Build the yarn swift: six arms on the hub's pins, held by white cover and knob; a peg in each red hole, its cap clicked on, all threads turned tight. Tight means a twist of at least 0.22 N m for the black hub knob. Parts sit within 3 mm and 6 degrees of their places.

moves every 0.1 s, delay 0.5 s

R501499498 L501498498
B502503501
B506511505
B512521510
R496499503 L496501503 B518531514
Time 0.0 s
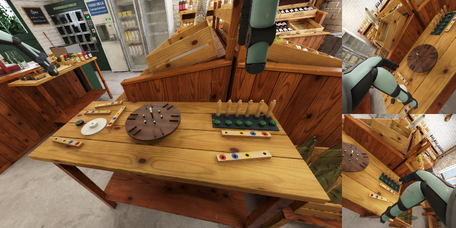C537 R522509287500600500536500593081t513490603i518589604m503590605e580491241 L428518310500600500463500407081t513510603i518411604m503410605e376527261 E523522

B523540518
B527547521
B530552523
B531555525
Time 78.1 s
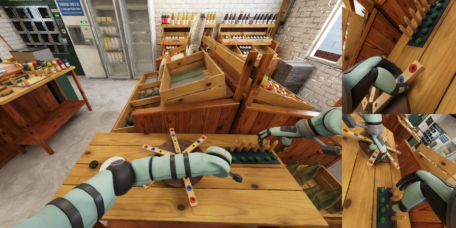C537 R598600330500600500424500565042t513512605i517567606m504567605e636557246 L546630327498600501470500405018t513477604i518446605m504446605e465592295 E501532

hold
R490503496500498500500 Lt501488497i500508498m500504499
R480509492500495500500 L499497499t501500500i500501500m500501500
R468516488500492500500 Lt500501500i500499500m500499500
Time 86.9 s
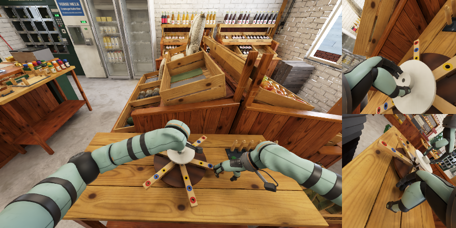C537 R558631315500600500405500531042t513512605i517567606m504567605e628583255 L512613338500600500483500401031t512485604i519440605m504442605e437589300 E501532

L497498497501500502500
L498500498
L499501498
L499501499
L499503499
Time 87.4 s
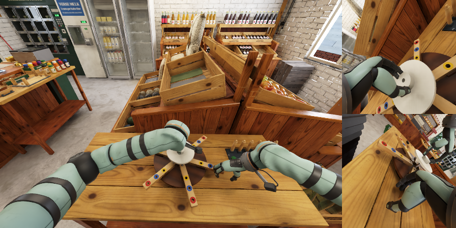C537 R558631315500600500405500531042t513512605i517567606m504567605e628583255 L512613338498600501483500402031t512485604i519440605m504442605e437588300 E501532

L499507499
L499512499t504475493m500509496
L499517499
L500519499
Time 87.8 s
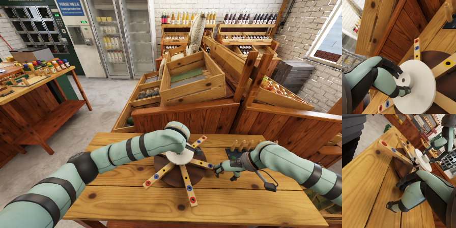C537 R558631315500600500405500531042t513512605i517567606m504567605e629583256 L511614337498600501483501402031t512485604i519440605m504442605e437589300 E501532

L500523498t504475493m501507498
L500526498
L500500502500500500500
hold
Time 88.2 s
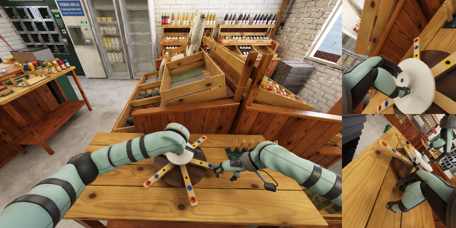C537 R558631315500600500405500531042t513512605i517567606m504567605e629583256 L511616338498600502483502401030t510485604i518442605m503443604e437590300 E501532

hold
hold
hold
hold
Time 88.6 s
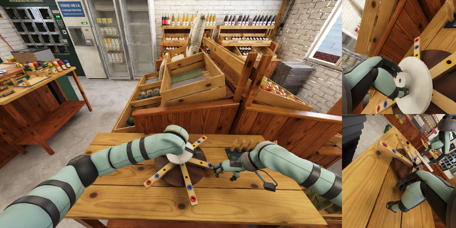C537 R558631316500600500405500531042t513512605i517567606m504567605e629584258 L512618339499600503483502401030t510483603i519439605m503441605e437591300 E501532

L500492500
L500485500
L499479499t503475494i498516496m500507498
L499477498
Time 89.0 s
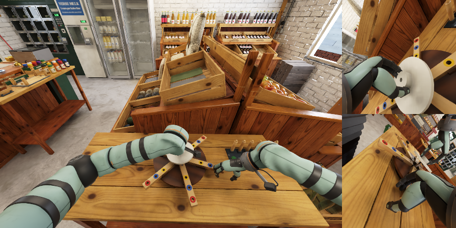C537 R558630315500600500405500531042t513512605i517567606m504567605e629583256 L511616338499600503483503402030t511484604i519441605m504442605e436591299 E501532

L499479498
L499485499
R499499499 L499492499
hold
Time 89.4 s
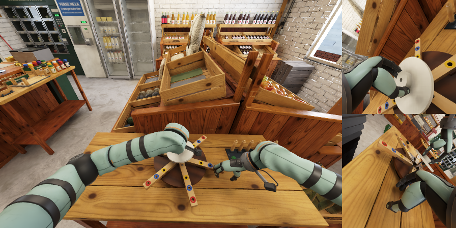C537 R558631315500600500405500531042t513512605i517567606m504567605e628583255 L511611338499600503483503402031t511484604i519440605m503442605e437589299 E501532

L499498499
hold
L499499499
L500502498501500503500
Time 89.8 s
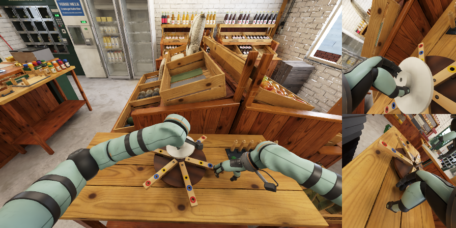C537 R558631315500600500405500531042t513512605i517567606m504567605e628583256 L511605339499600503483503402031t511484604i518440606m503442605e438586301 E501532

L501506497502500506500
L502511497503500509500t502476494i499517495
L502514497504500511500
L502512497504500509500
L502508497503500507500
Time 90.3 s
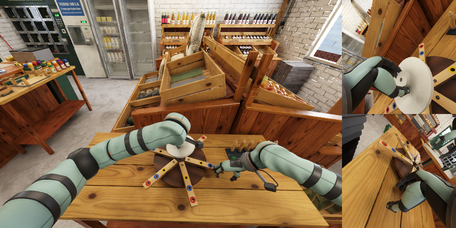C537 R558631315500600500405500531042t513512605i517567606m504567605e629583255 L511606338497600504483503402031t511484604i518440606m503442605e438586301 E501532

L500504498
hold
L498500499t502482496i499512497m501505499
Lt502483496
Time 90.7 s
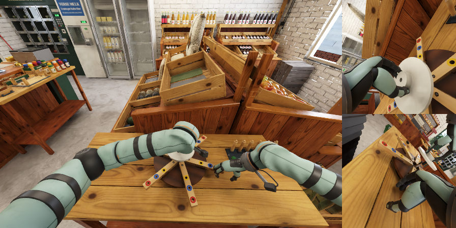C537 R558631315500600500405500531042t513512605i517567606m504567605e628583255 L512612338483598509482506402031t509484604i518440605m503442605e443586301 E501532

hold
hold
L500499498501500501500
L501500498501500502500
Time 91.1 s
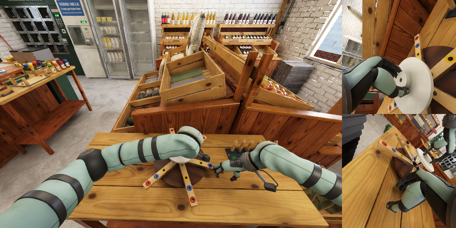C537 R558631315500600500405500531042t513512605i517567606m504567605e628583256 L512613338480597510482506402031t509484604i518440605m503441606e444587301 E501532

L500501499
L499502499
L499503499
L499505499
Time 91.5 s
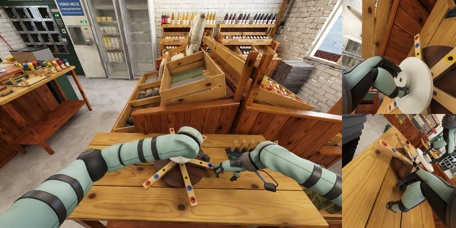C537 R558631315500600500405500531042t513512605i517567606m504567605e628583255 L512614338479597510482507402031t509484604i518440605m504441606e444587301 E501532

L499508499
L499511499
L499513498t503482496i499513497m500506498
L498513499t503479495i499515496m500507498
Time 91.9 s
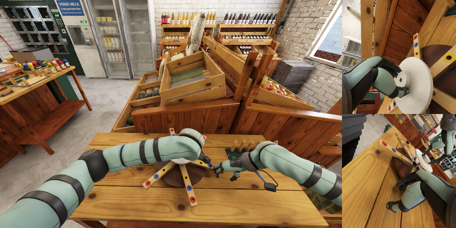C537 R558631315500600500405500531042t513512605i517567606m504567605e628583256 L513616338478597511482507402031t509484604i518440605m504441606e445587301 E501532

L499510499t504477494i499516495m500508497
L499506499t504476494i499517495
L499503499
hold
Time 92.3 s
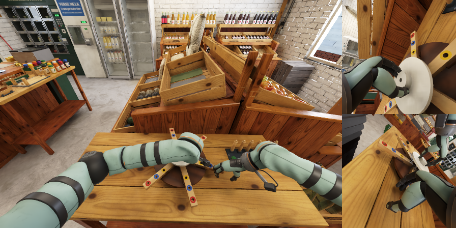C537 R558631315500600500405500531042t513512605i517567606m504567605e628583256 L513620338478597511482507402031t509484604i518440606m503441606e444589300 E501532

L499499498
hold
hold
hold
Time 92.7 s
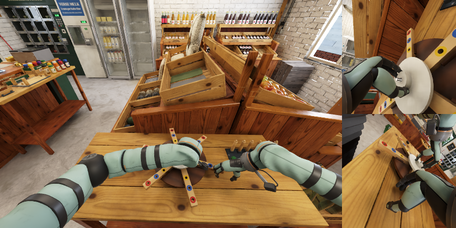C537 R558631315500600500405500531042t513512605i517567606m504567605e628583256 L513624338478597511482507402031t509484604i519440605m503442606e444591299 E501532

Lt502487498i499508498m500503499
Lt500499500i500501500m500501500
Lt500501500i500499500m500499500
L499496499t500501500i500498500m500498500
L499487499t500502500i500498500m500498500e500493503
L496478499500501499500t500502500i500497500m500497500e497490505
L482473499499501498500t502507500i500492500m500490500e482491504
L465475499498502498500t503511500i499488500m500486500
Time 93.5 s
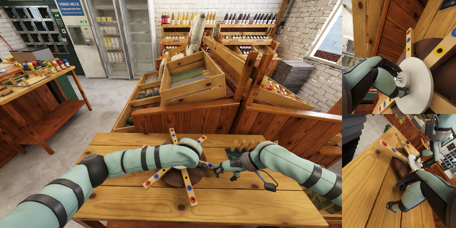C537 R558631315500600500405500531042t513512605i517567606m504567605e628583256 L513624338478597511482507402034t509486604i519439606m503441606e444591299 E501532

L451487499498502498500t503508500
L443500499498502497500t502504500m501494499
L440508499498502497500
L440510499498502497500t501500500
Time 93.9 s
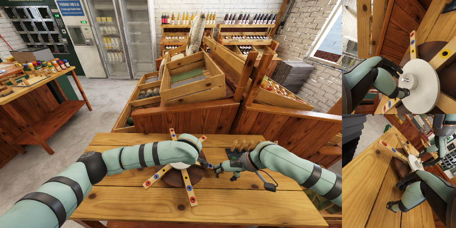C537 R557631315500600500405500531042t513512605i517567606m504567605e628583256 L509617338480597510481506402040t509489604i519435606m503437606e440588300 E501532

L441511499498502497500
L441511499498502498500
L441511499498502498500
L441511499497502497500
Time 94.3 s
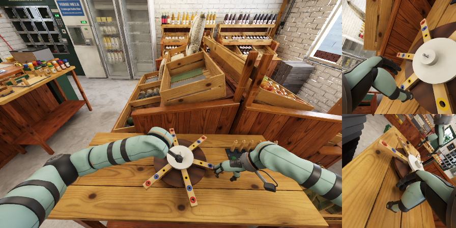C537 R558631315500600500405500531042t513512605i517567606m504567605e629583256 L487616337484598508478505403058t512496604i518426606m503426605e417588295 E501532

L441511500498502497500
L442511499498502497500
L442511499498502497500
L442510499498502497500
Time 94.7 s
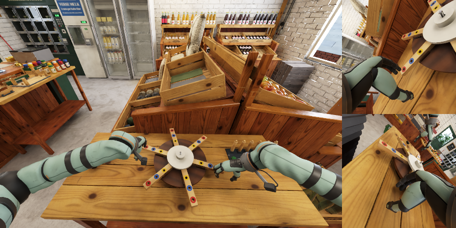C537 R558631315500600500405500531042t513512605i517567606m504567605e629583256 L461621337489599506475503403058t513496604i518426606m504426605e393586279 E501532

L442510499499502497500
L444511500499502497500
L453513500499502497500
L464515500499502498500
